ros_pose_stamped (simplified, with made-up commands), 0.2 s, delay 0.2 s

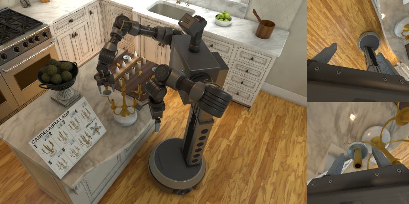R 574 -99 243, 0 0 -100, -100 -8 0, 74. L 360 361 441, 0 0 -100, 0 -100 0, 110. Base. Camera 554 1068 1341, -17 -67 -73, -98 21 4
right_pose: {position: {x: 0.5737, y: -0.0994, z: 0.2433}, orientation: {x: 0.734, y: -0.680, z: -0.001, w: 0.002}}
right_gripper: {position: 0.0743}
left_pose: {position: {x: 0.3603, y: 0.3607, z: 0.4410}, orientation: {x: -1.000, y: 0.000, z: 0.000, w: 0.000}}
left_gripper: {position: 0.1100}
base: {forward: 0.0000, left: 0.0000, turn_left: 0.000}

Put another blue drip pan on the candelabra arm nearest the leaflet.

right_pose: {position: {x: 0.5660, y: -0.1389, z: 0.2511}, orientation: {x: 0.753, y: -0.658, z: -0.001, w: 0.002}}
left_pose: {position: {x: 0.3600, y: 0.3607, z: 0.4411}, orientation: {x: -1.000, y: 0.000, z: 0.000, w: 0.000}}
base: {forward: 0.0001, left: 0.0000, turn_left: 0.000}
